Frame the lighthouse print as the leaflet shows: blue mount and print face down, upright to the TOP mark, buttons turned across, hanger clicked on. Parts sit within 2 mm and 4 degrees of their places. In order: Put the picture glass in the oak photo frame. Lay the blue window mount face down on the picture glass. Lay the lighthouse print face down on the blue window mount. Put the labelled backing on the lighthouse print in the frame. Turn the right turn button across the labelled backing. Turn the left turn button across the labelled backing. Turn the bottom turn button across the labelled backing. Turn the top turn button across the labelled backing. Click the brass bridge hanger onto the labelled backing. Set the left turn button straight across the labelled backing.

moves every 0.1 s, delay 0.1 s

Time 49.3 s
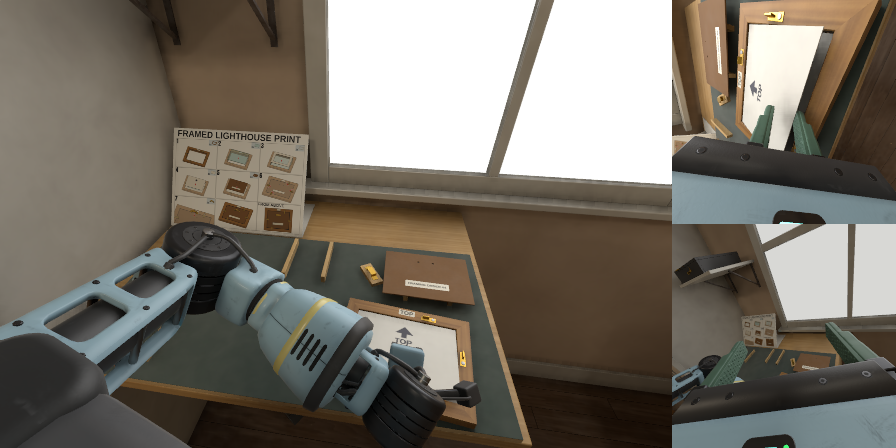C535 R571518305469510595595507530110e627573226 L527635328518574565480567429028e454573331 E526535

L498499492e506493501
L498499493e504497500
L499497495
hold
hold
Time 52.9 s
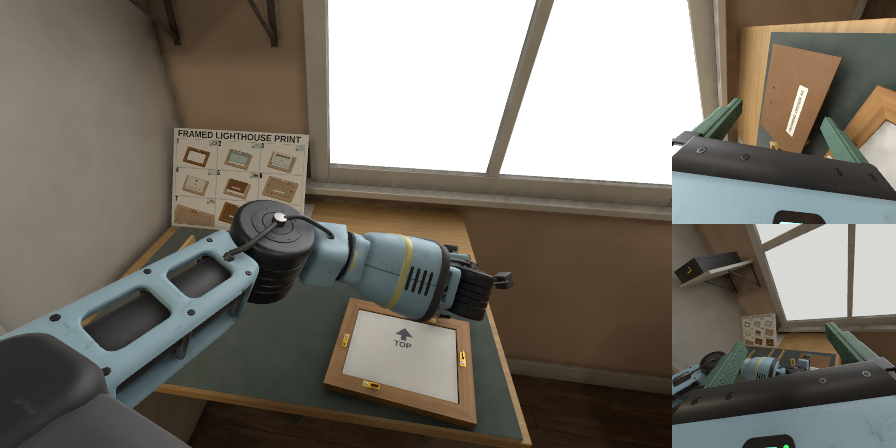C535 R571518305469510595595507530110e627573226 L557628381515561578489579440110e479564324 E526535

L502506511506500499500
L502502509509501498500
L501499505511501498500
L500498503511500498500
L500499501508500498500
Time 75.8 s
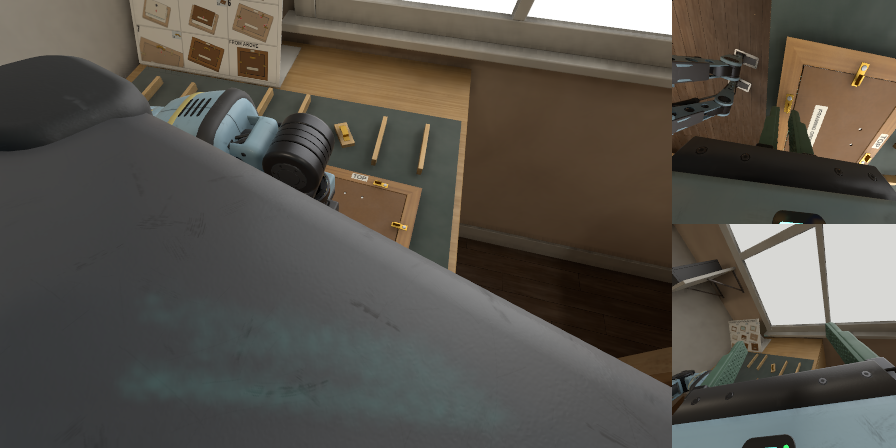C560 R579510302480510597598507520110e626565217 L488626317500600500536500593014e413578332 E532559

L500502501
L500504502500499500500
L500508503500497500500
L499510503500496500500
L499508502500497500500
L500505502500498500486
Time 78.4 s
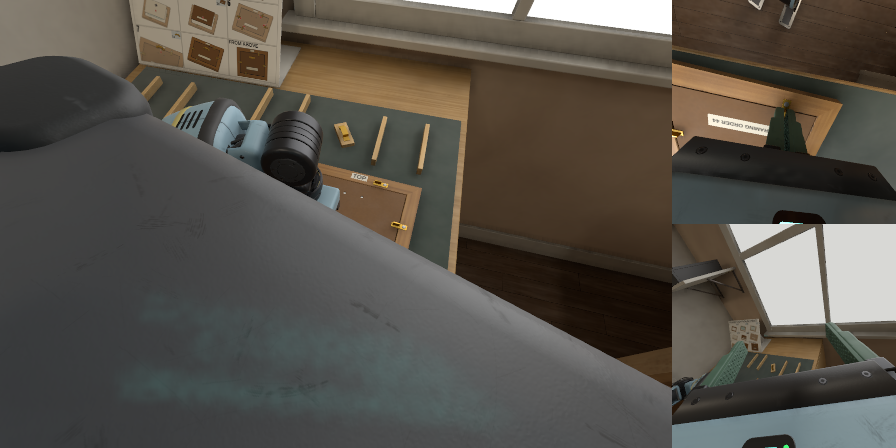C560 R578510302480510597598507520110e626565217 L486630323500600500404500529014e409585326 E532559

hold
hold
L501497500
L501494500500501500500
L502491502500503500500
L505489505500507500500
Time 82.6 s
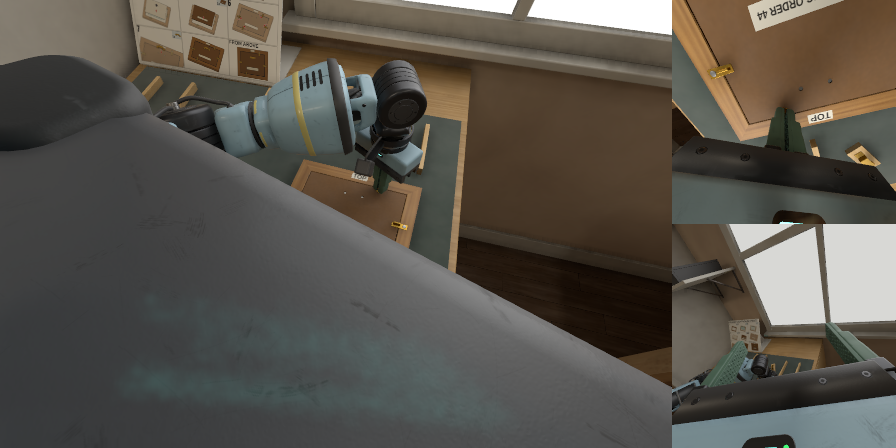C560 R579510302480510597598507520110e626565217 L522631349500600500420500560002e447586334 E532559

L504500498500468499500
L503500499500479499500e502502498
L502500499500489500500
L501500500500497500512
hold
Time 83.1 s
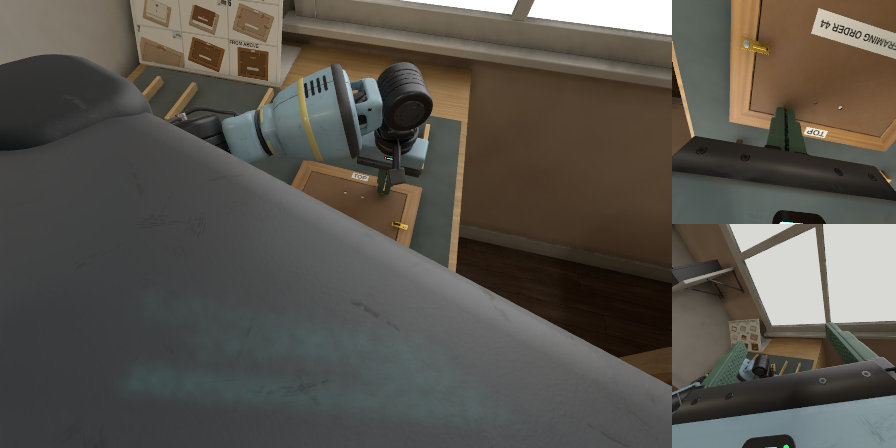C560 R579510302480510597598507520110e626565217 L523631348500600500405500530013e449588333 E532559

L500500500500500500500
hold
hold
L500498500
L500495500
L500491500
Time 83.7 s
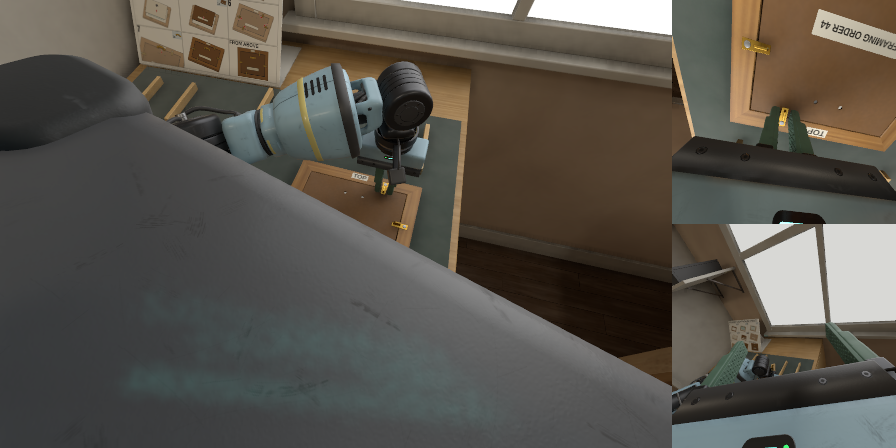C560 R579510302480510597598507520110e626565217 L523630348500600500404500530014e449587333 E532559

L500490500
L500491500
L500493500
hold
hold
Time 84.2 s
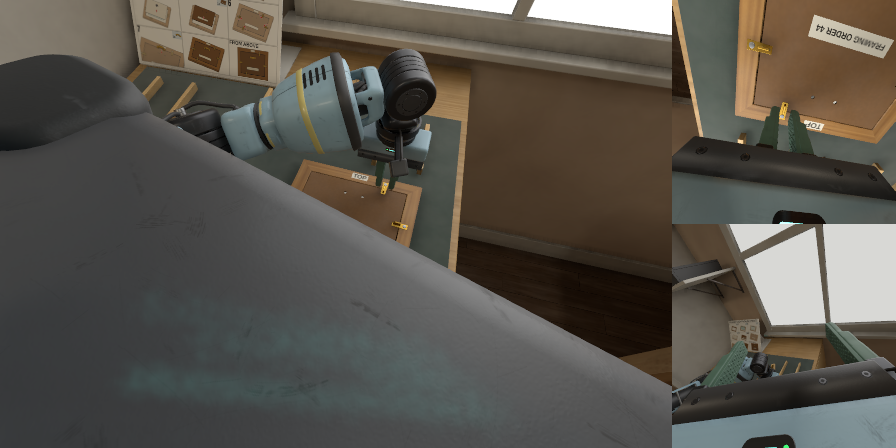C560 R579510302480510597598507520110e626565217 L523626348500600500404500530014e449586334 E532559

hold
L500498500
L500496500e498494505
L500493501e498490507
L499491503500502500526e497489507
L496491510500507500500
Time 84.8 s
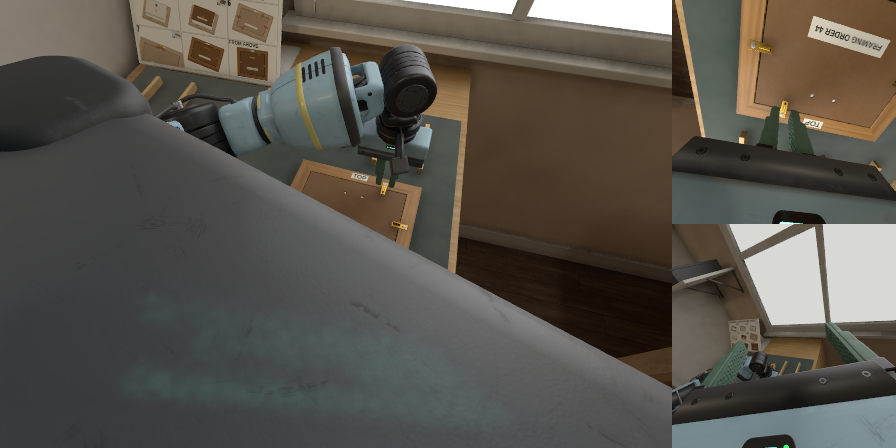C560 R579510302480510597598507520110e626565217 L523623348500600500405500530014e448582336 E532559

L491494518500513500500
L486497530500520500500
L482500539500525500500
L480502543500528500500
L480502544500530500500
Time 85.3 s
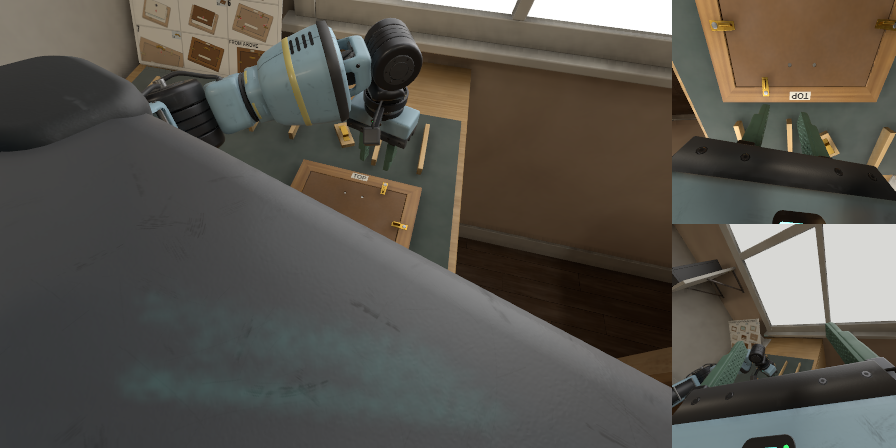C560 R579510302480510597598507520110e626565217 L517621363500600500420500560040e443576339 E532559

L480503544500530500500
L480503543501529500500
L482503538501527500500
L485503532500523500500
L489505524500516500500
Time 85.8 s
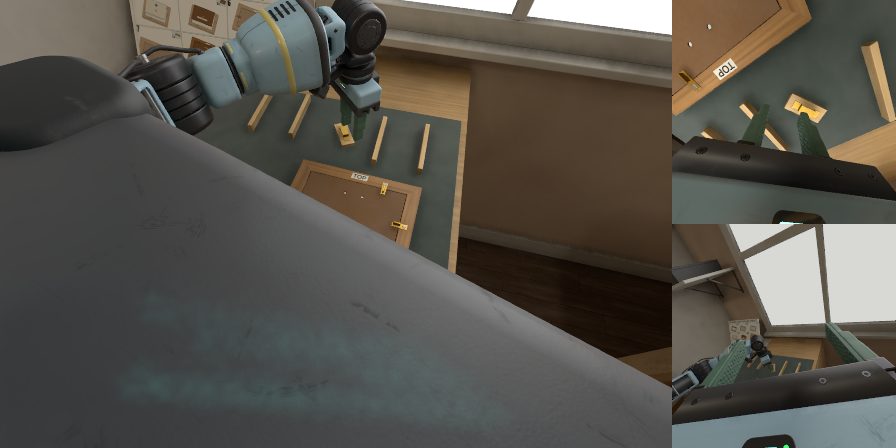C560 R579510302480510597598507520110e626565217 L506623387501600499464501593040e443570342 E532559

L493507515501510500500
L497507507501506500500
L500506502
L500505500
L500503500
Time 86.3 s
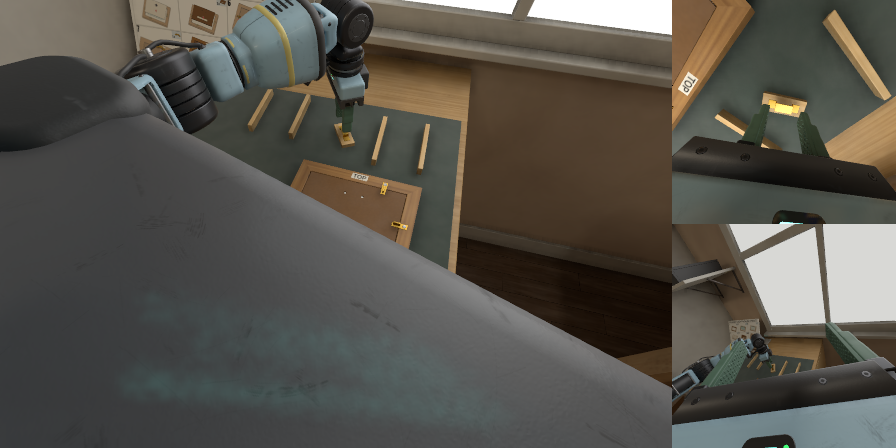C560 R579510302480510597598507520110e626565217 L504626391501600500474500597040e444570342 E532559

hold
hold
hold
L500502499
L501506500
L501510500500500501500
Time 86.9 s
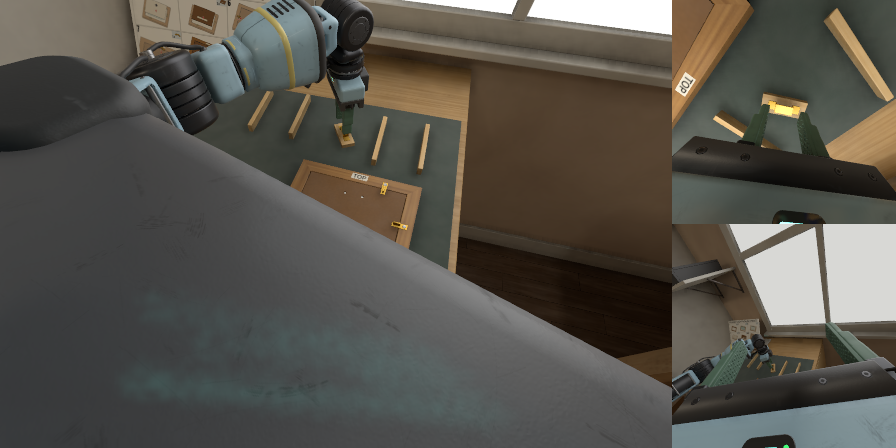C560 R579510302480510597598507520110e626565217 L504627391501600500474500597040e445571341 E532559

L501513500
L501511500
L500507500
L500503500
hold
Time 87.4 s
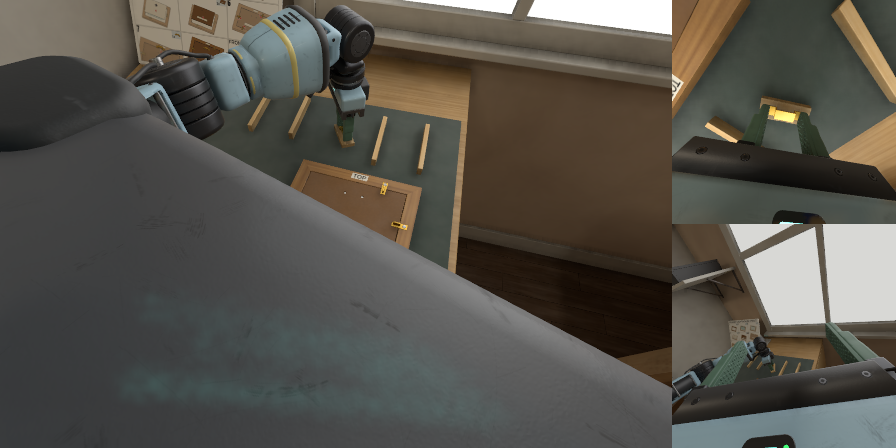C560 R579510302480510597598507520110e626565217 L504632391500600500474500597040e446572341 E532559

hold
L500500500500500500460
hold
hold
hold
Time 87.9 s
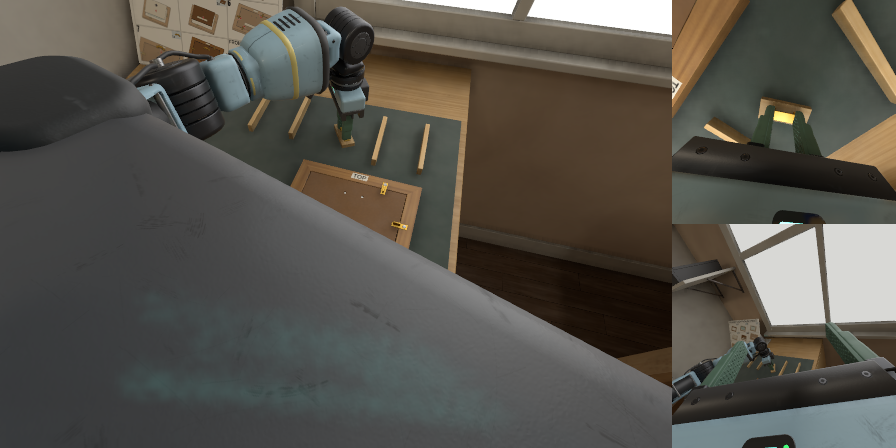C560 R579510302480510597598507520110e626565217 L504632391500600500474500597026e446572341 E532559

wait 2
L500496500
L500492500
L501485500500499500500
L501480497500498500500
L501481490500493500500e490493503
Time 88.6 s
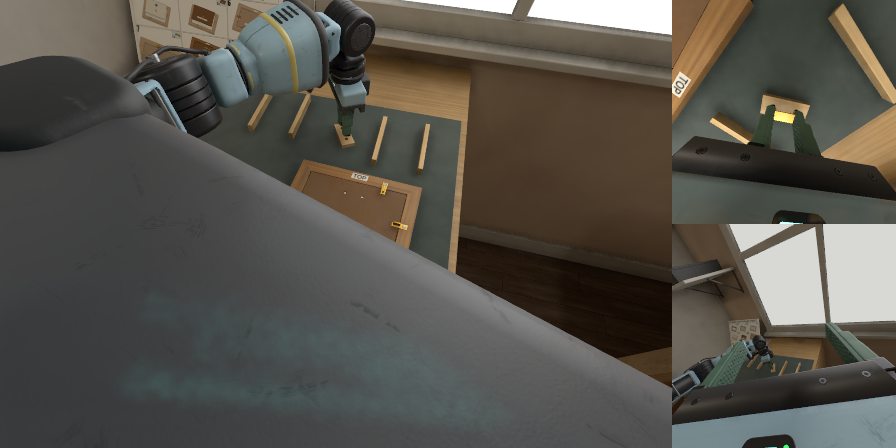C560 R579510302480510597598507520110e626565217 L505626391500600500473500596026e445571341 E532559

L501486480500487500500e486497501
L502492469499481500500
L503496460499475500500
L503501455499472500500
L503501454500470500500
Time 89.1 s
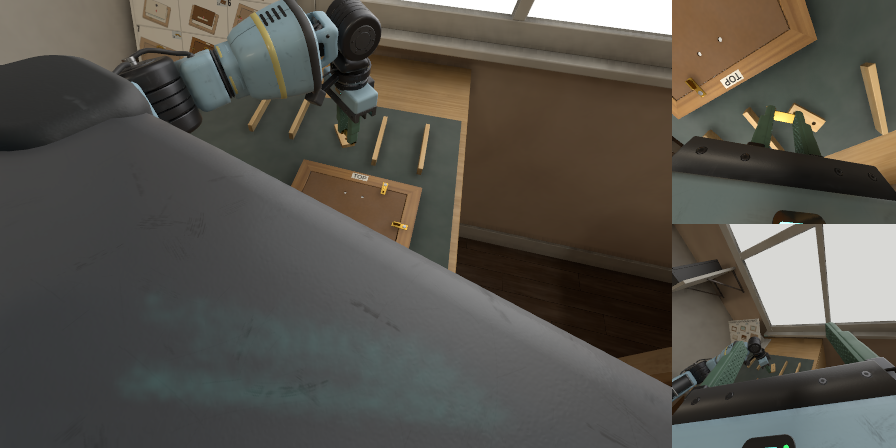C560 R579510302479510597598507520110e626565217 L506622371500600500434500575026e436574340 E532559

L503502454500470500500
L504502455499471500500
L504502459499474500500
L503503465500478500500
L502504475500484499500
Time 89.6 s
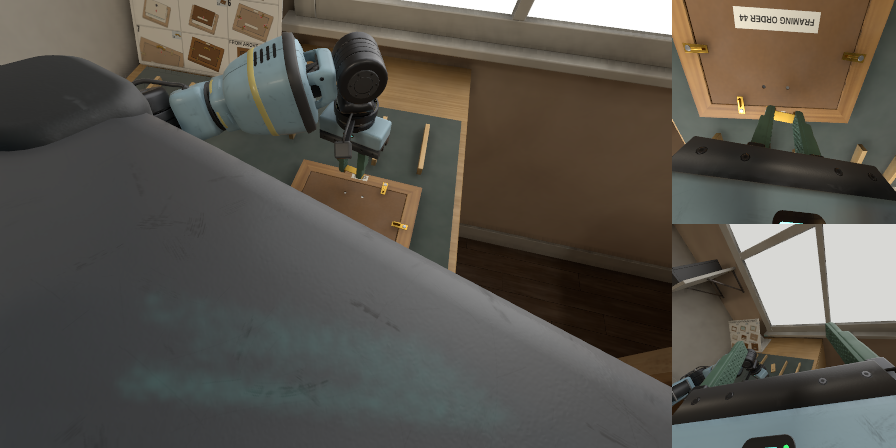C560 R579510302480510597598507520110e626565217 L507624349500600501407500537026e432581336 E532559

L501505485499489499500
L501507493
L501507498
L500505500500500501500
L500503500
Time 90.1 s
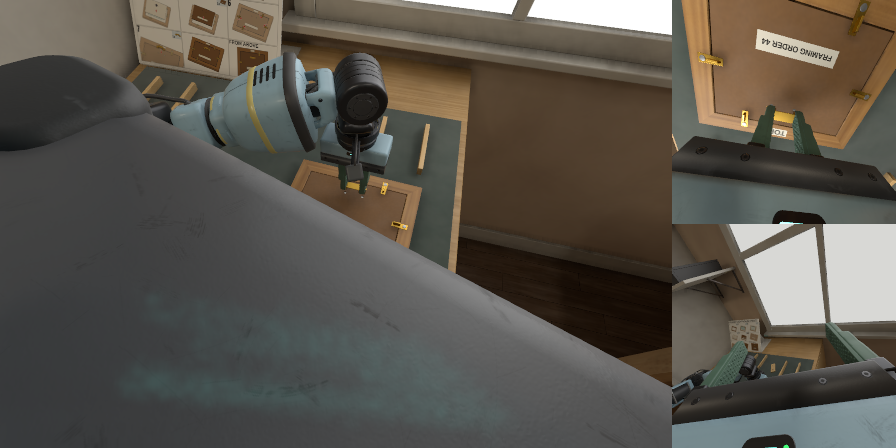C560 R579510302480510597598507520110e626565217 L508627346500600500405500531026e432584334 E532559

L500501500
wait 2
L500501500
L500502500
L501505500
L501506501501500499500
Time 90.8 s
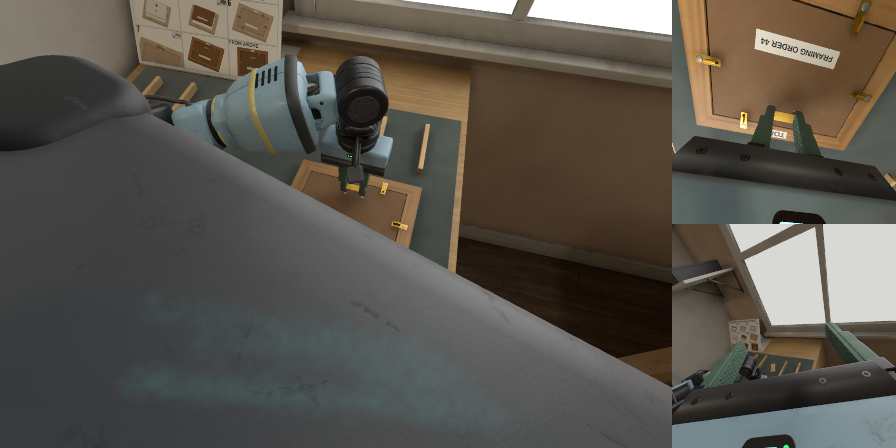C560 R579510302480510597598507520110e626565217 L508628346500600500405500531026e432584334 E532559

L501506501
L500506500
L499507499
L499507499499500501500e499499501
L498508498
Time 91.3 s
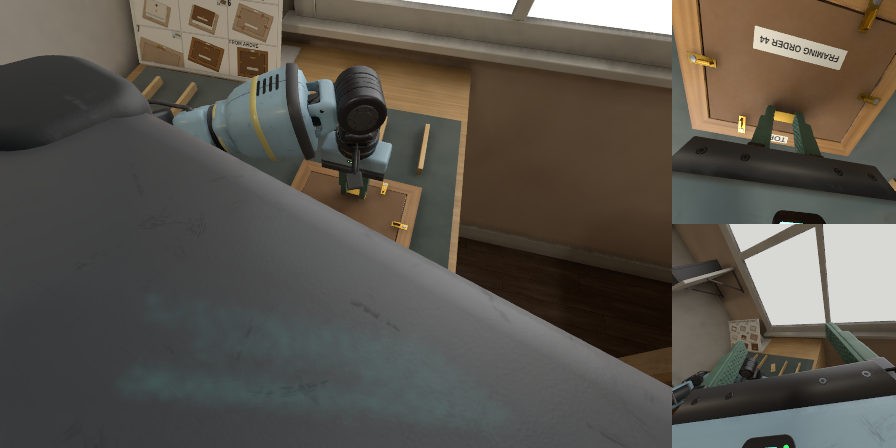C560 R579510302480510597598507520110e626565217 L508631346501600501405501531026e432585334 E532559

L496512496499500502500
L495515495
L495515495498500502500
L495516495
L495515495
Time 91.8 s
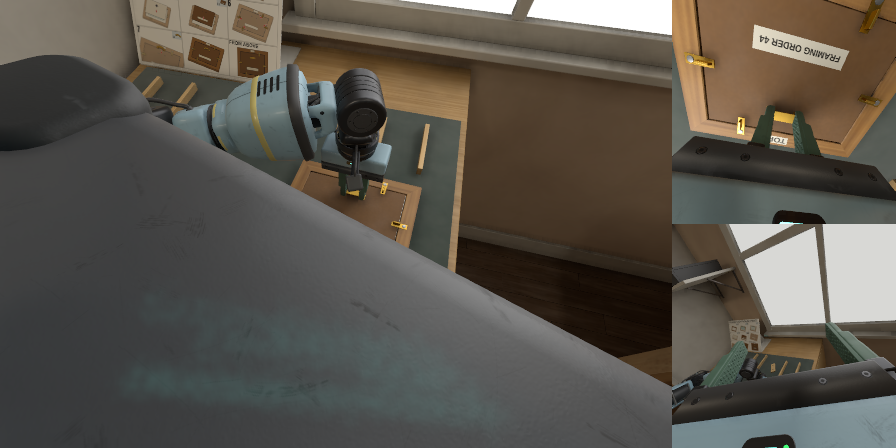C560 R579510302480510597598507520110e626565217 L508631347500600501405500530026e432585334 E532559

L496512496
L497509497
L499503499499500501500
L500498501500500500500
L501496501
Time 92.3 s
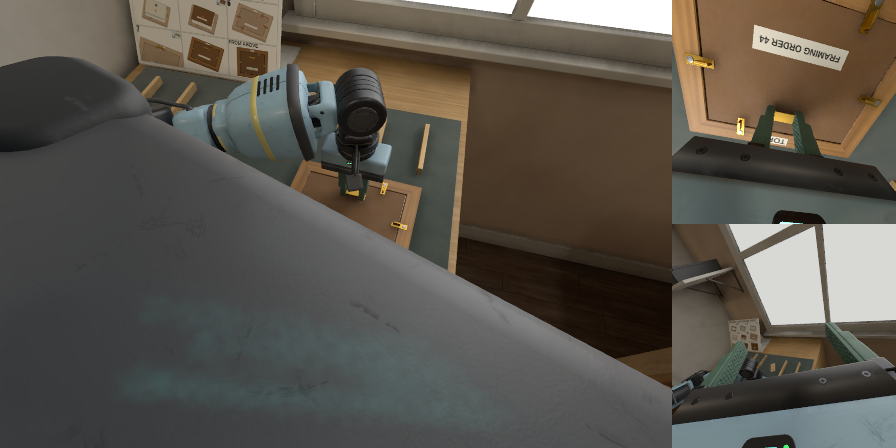C560 R578510302480510597598507520110e626565217 L508631346500600500405500530026e432585334 E532559

L501495501
hold
hold
hold
hold
L500501500
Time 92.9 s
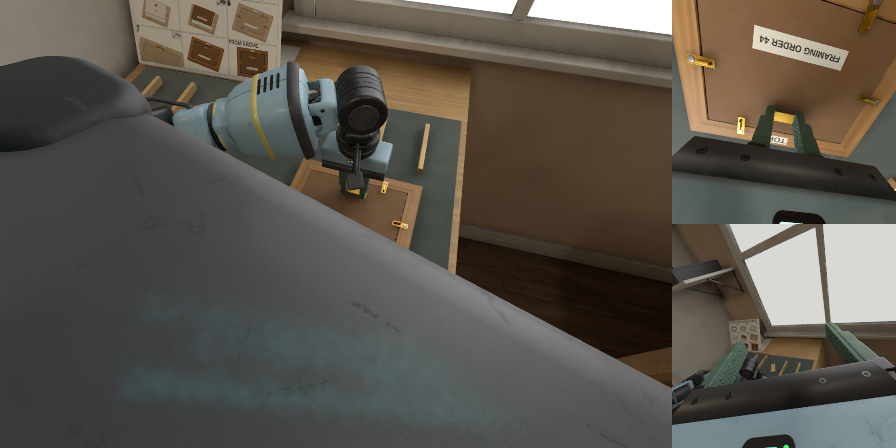C560 R578509301480510597598507520110e626565217 L508630346500600501405500530026e432584334 E532559

L500502500499500500516
L499502499
hold
L499501499500500500500
L500500500
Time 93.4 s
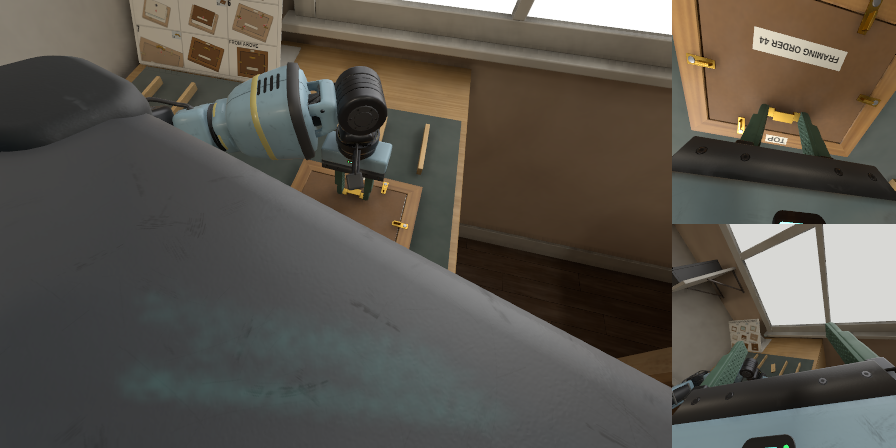C560 R578510302480510597598507520110e626565217 L508631346500600501405500530042e432585334 E532559

L500498500
L500495500
L500489500
L500483499501500499540
L499476495503500497540
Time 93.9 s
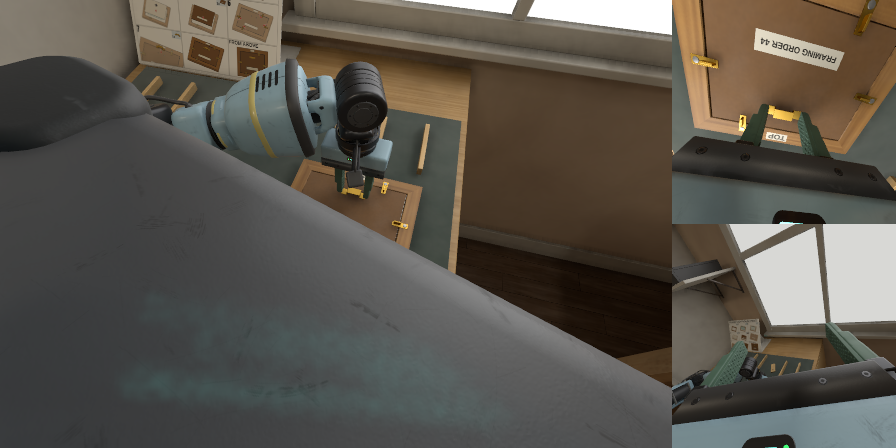C560 R578510302480510597598507520110e626565217 L508627346501600501405501530043e432583335 E532559

L499470492506500496540
L498463489508500494540e490487505
L498460487509500493531e487478508
L498464487508500493500e490479507
L499471490507500494500e494486505
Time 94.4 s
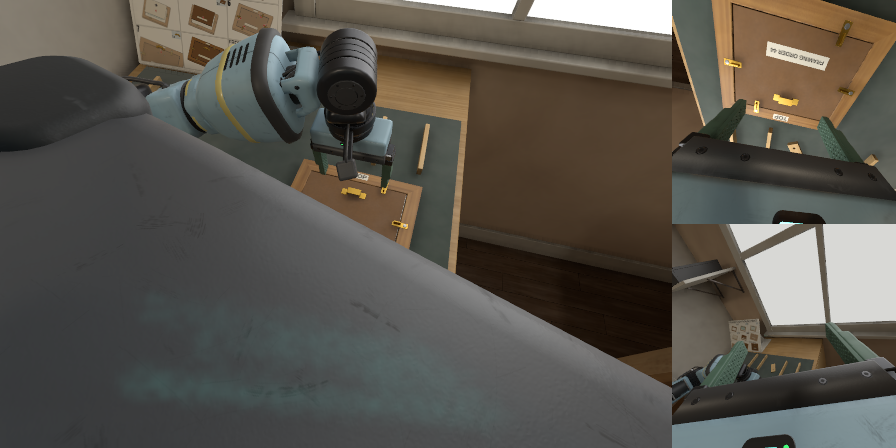C560 R579510302479510597598507520110e626565217 L507607341513598516405507531110e427575338 E532559

L499480493505500496500e497491504
L500488496503500498500e498491503
L500495498
L500498500
hold
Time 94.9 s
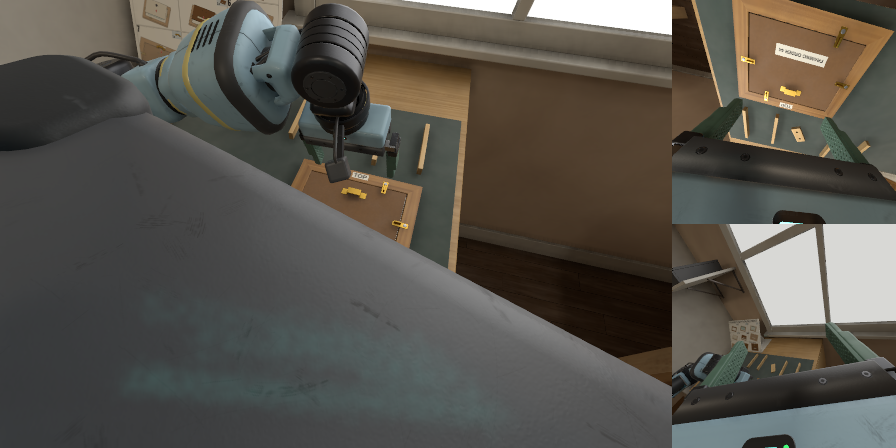C560 R579510302480510597598507520110e626565217 L507601338516596521405509531110e425572339 E532559

hold
L498501501499498500460
L496503501498494499460
L493506501497488499460
L490508502495483499460
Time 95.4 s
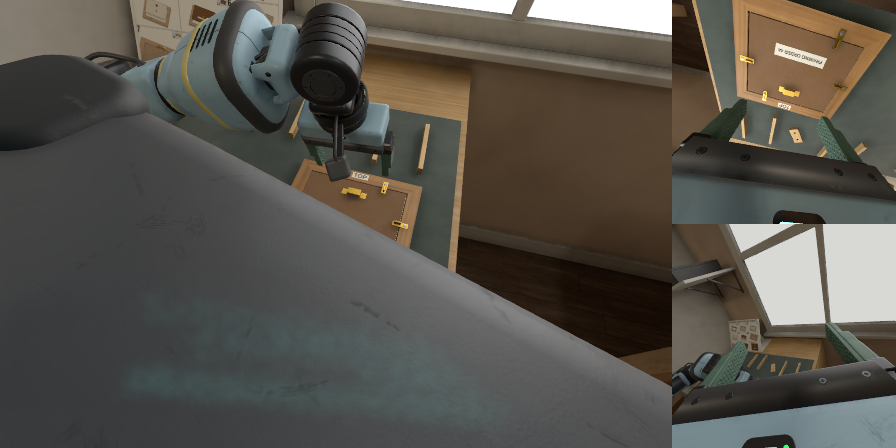C560 R579510302480510597598507520110e626565217 L505601339516597520404511525084e424572339 E532559

L486511503493476498460
L482513503492471498460
L480515503492468499466
L480515503492467499500
L480515504492466500500
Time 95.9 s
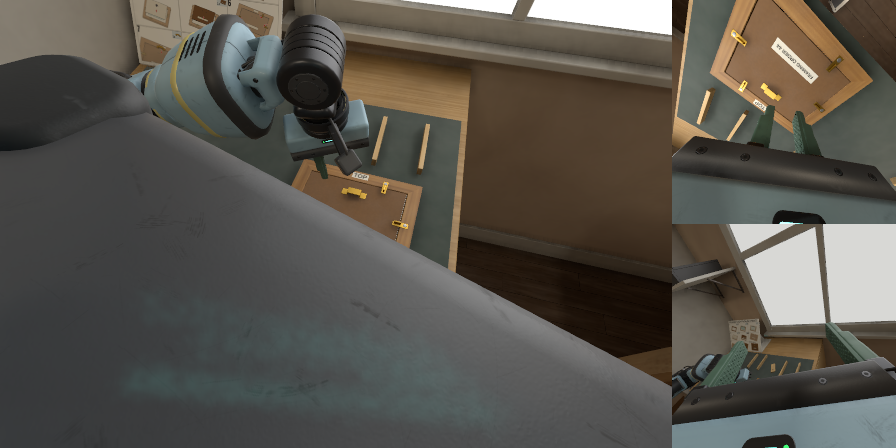C560 R579510302480510597598507520110e626565217 L496609341509599512406513467014e416576335 E532559

L480515504493466500500
L480515504493466501500e485501493
L480515503494466502500
L481515503495469502500
L484515503496473502500
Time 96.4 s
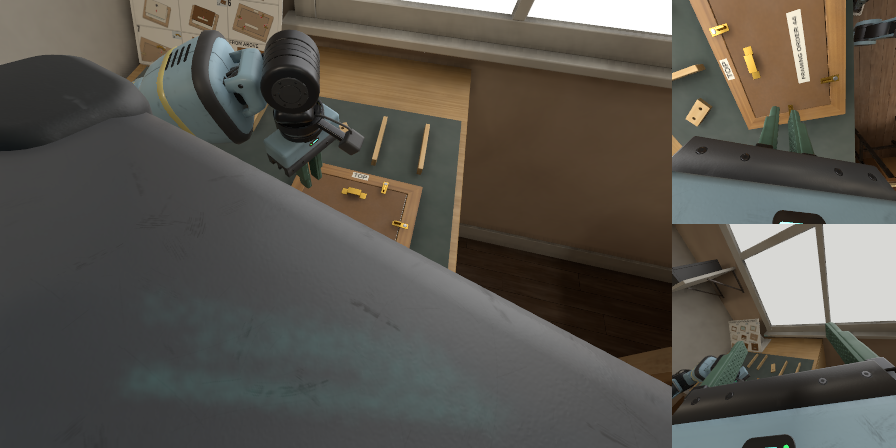C560 R579510302480510597598507520110e626565217 L486616342503600504440505421014e409578330 E532559

L488514503497480502500
L492514502498487501500
L497513501499494500500
L499511500500498500500
L500508499
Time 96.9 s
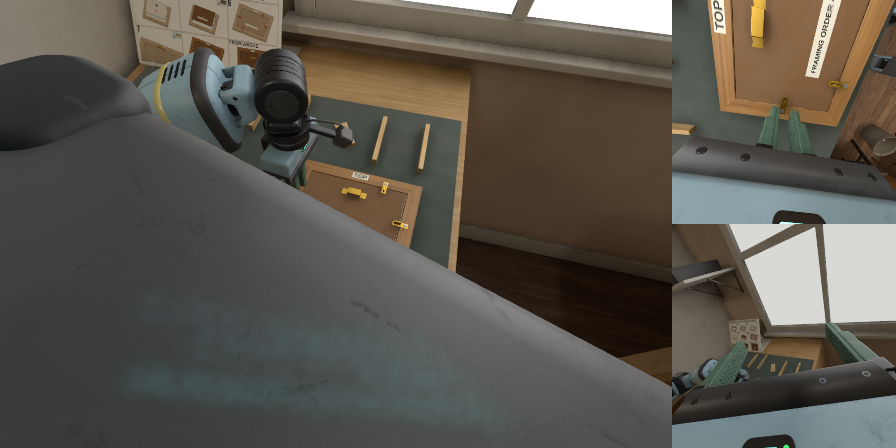C560 R579510302480510597598507520110e626565217 L481624344500600501464501407014e406580328 E532559

L500505499
L501503500
hold
L500500500
hold
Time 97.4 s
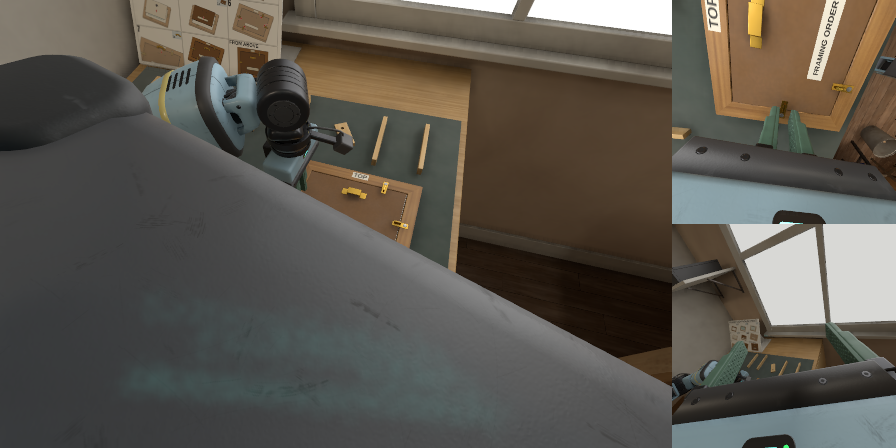C560 R579510302480510597598507520110e626565217 L481626343500600501463501407014e406580328 E532559

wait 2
L500502500
L501504500
L501508500
L501510500
L501509500
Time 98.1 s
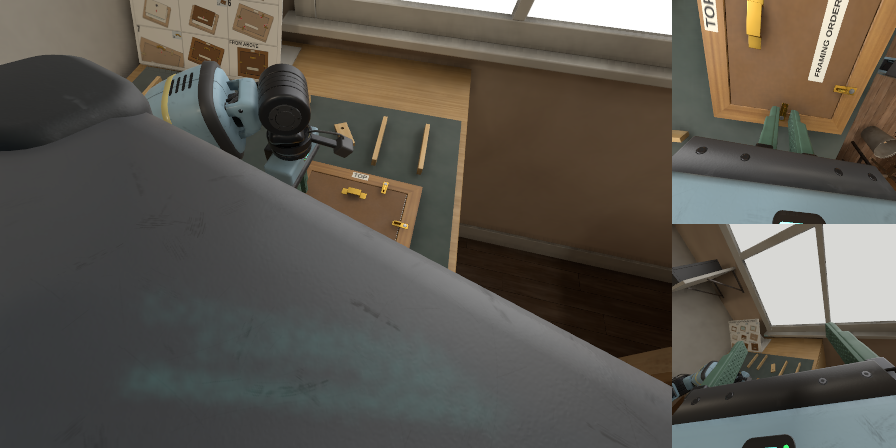C560 R579510302480510597598507520110e626565217 L482629343500600501463501407014e406581327 E532559

L501506500500499500500
hold
L500501500
L500500500500500500486
hold
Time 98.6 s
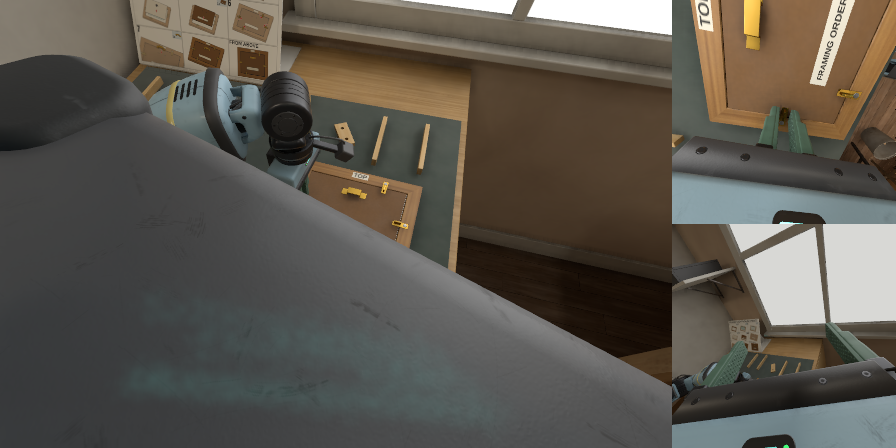C560 R579510302480510597598507520110e626565217 L482630343500600501464501407012e407582327 E532559

hold
hold
hold
L500500500500498500500
L500500501500496500500
L500500501500495500500
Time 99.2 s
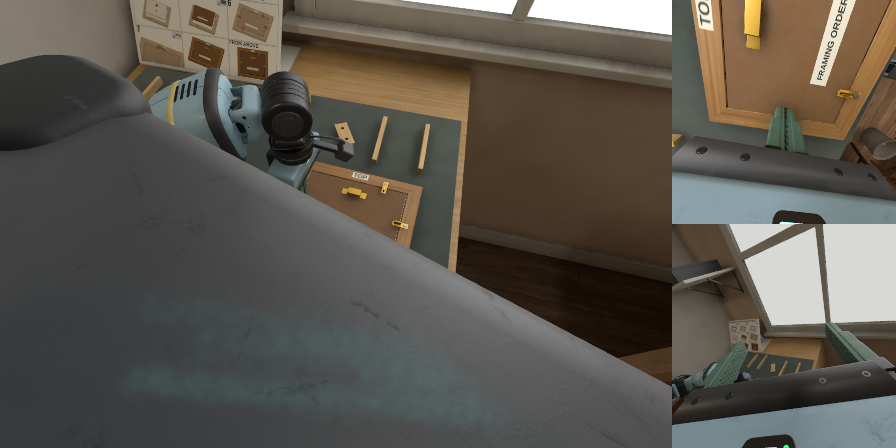C560 R579510302480510597598507520110e626565217 L482630343500600500466500406002e407582327 E532559

L500500501500495500500
hold
L500500500500498500512
hold
hold
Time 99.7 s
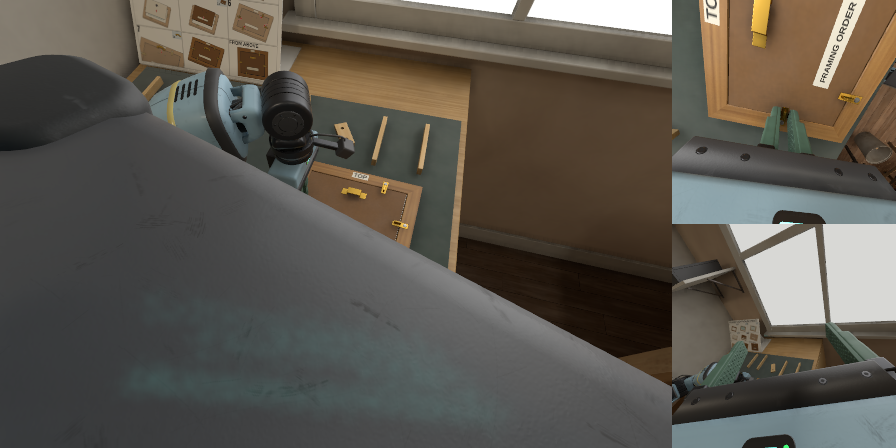C560 R579510302480510597598507520110e626565217 L482630344500600500471500404014e407582327 E532559

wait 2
L500498500
L500494500
L500488500
L500482499502500500540
L500472498504500498540
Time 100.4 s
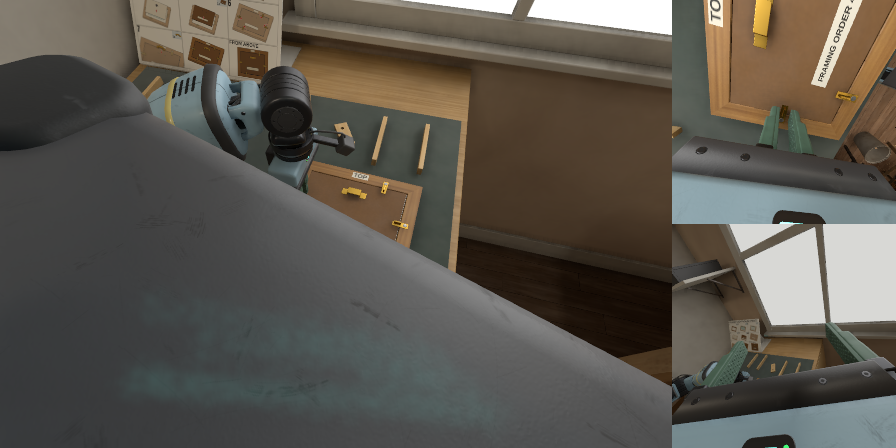C560 R579510302480510597598507520110e626565217 L482627343500600501471501404017e407581327 E532559

L499463496506500497540e493484505
L499456495509500496540
L499454494510500495540
L499462494508500496540
L499474496505500498529
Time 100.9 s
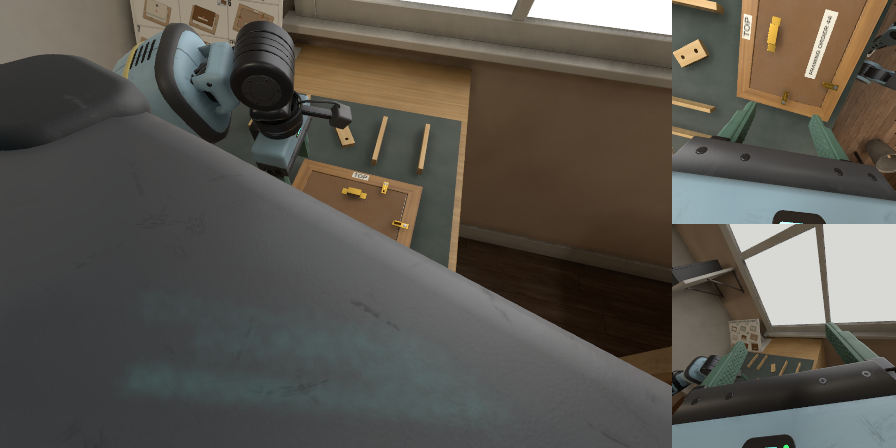C560 R579510302479510597598507520110e626565217 L481604341508598517472518406096e404573330 E532559

L500487499503500499500
L500496500
hold
hold
hold
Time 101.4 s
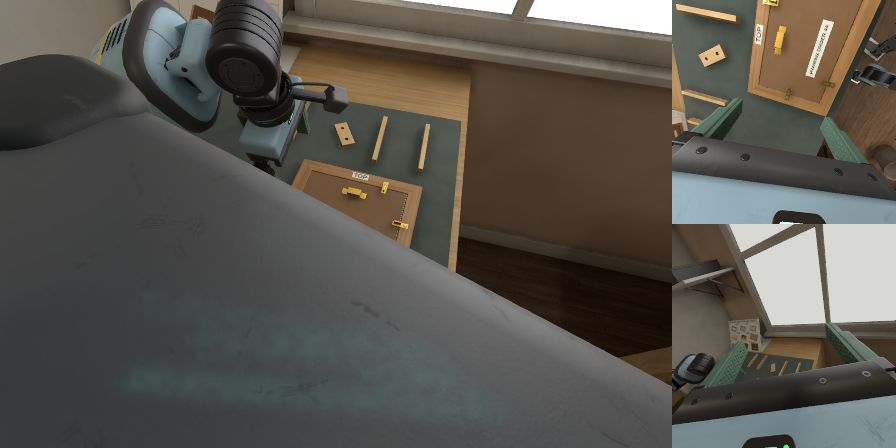C560 R579510302480510597598507520110e626565217 L481600340509598520472521406110e404572330 E532559

hold
hold
hold
hold
hold
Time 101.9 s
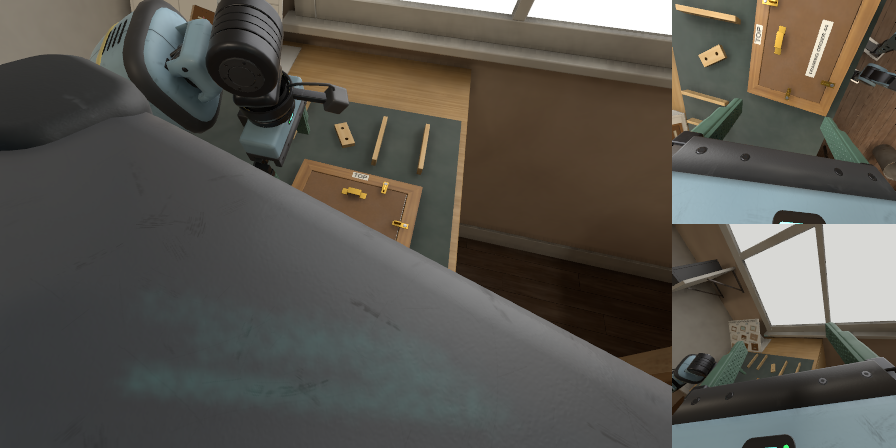C560 R579510302480510597598507520110e626565217 L481600340509598519472521406110e404572330 E532559

hold
hold
hold
hold
hold
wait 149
done
